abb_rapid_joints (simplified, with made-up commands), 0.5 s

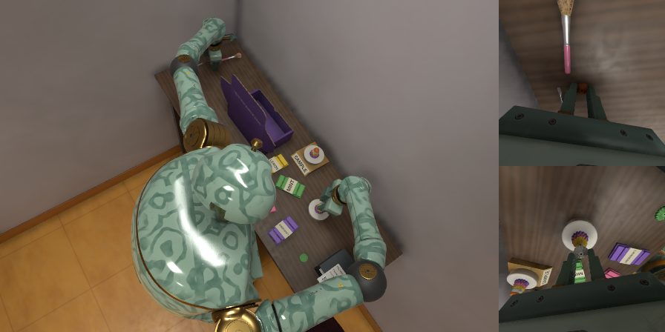R joints 104 -5 -115 73 136 -75 124, 449 87 79, -17 12 -98, -56 -83 -1, 23. L joints 148 107 -147 45 114 -89 -29, 176 789 13, -1 0 -100, 1 -100 0, 20. Torso joints 295. Base. Camera 39 -197 1200, 15 38 -91, 98 -19 8
T_ROB_R: MoveAbsJ [103.7,-4.6,-114.7,73.4,136.4,-75.2,123.9], v10, fine, tool0;
T_ROB_R: g_MoveTo 23.0;
T_ROB_L: MoveAbsJ [147.6,107.0,-146.8,44.6,113.5,-89.1,-28.7], v10, fine, tool0;
T_ROB_L: g_MoveTo 19.8;
Set_torso [294.6];
Set_base [0.0,0.0,0.0];

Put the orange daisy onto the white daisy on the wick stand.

T_ROB_R: MoveAbsJ [101.3,-5.2,-115.5,71.8,134.6,-74.0,123.0], v40, fine, tool0;
T_ROB_R: g_MoveTo 17.3;
T_ROB_L: MoveAbsJ [147.7,107.0,-146.8,44.5,113.5,-89.1,-28.7], v10, fine, tool0;
T_ROB_L: g_MoveTo 16.9;
Set_base [-0.1,-0.1,0.0];
